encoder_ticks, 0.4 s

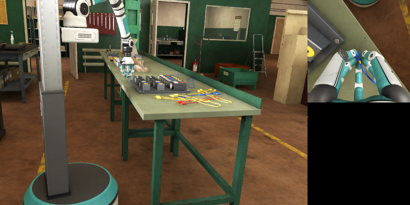R joints -37 60 93 0 27 -38, 495 333 906, 0 0 -100, 24 97 0, 17, tips 0 -22 151, 13 -3 147, 8 12 148, -8 11 148, -12 -3 147. Torso joints 894. Base. Camera -197 -1622 1259, 42 87 -26, 91 -42 4
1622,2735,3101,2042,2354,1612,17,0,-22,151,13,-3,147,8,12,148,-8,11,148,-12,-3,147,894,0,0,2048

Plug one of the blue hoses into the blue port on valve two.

1622,2735,3101,2042,2354,1612,0,0,-8,145,9,-3,145,2,3,145,-2,4,145,-9,-2,145,894,0,0,2048
